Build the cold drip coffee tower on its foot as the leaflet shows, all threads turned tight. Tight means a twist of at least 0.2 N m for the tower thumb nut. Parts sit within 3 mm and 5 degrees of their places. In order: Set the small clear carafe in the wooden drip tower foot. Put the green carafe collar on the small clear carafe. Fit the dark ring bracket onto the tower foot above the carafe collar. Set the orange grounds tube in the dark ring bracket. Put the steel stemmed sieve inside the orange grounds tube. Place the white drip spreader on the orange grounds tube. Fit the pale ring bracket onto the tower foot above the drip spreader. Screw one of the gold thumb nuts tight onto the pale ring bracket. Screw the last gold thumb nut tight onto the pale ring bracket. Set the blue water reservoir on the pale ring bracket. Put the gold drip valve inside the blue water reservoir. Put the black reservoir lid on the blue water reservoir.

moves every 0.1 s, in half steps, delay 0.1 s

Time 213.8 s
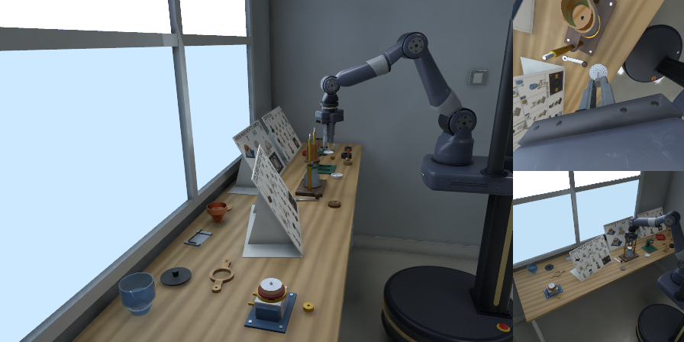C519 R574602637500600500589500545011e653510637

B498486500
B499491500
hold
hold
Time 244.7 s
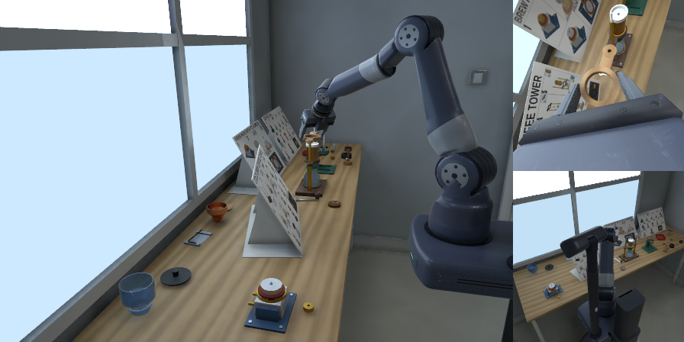C519 R549587607484577562597500525071e604504511

R522492608500504500500
R518494607
R512494607
R507496597503502500500
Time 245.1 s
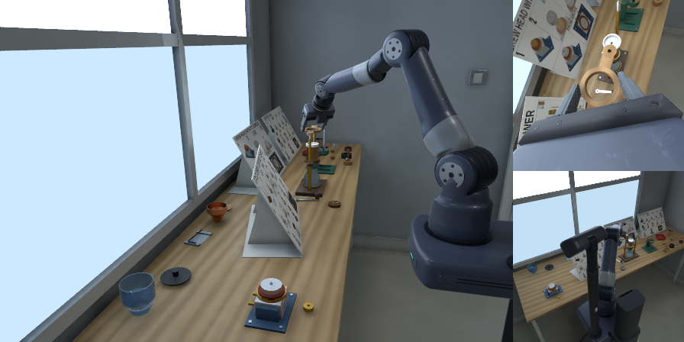C519 R552586631485577562597500523071e601513526

R506498580
R504498559
R502498540
R503498518
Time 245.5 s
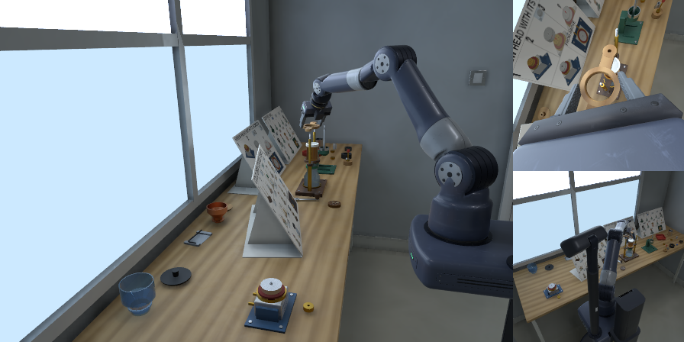C519 R553586645486577563597500523071e600520534

hold
R500498497
hold
hold
hold
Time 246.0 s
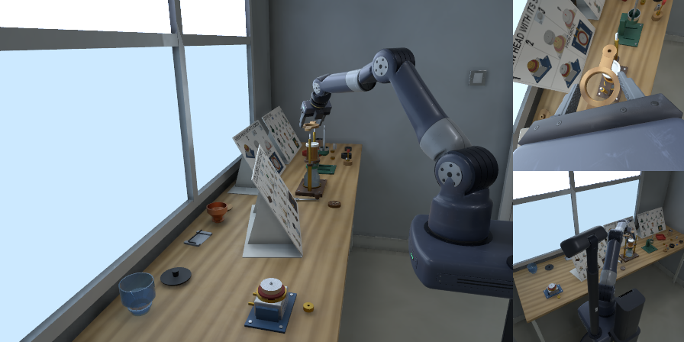C519 R553586646486576563597500523071e599522536

R501498496
R500496494
hold
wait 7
R507502514
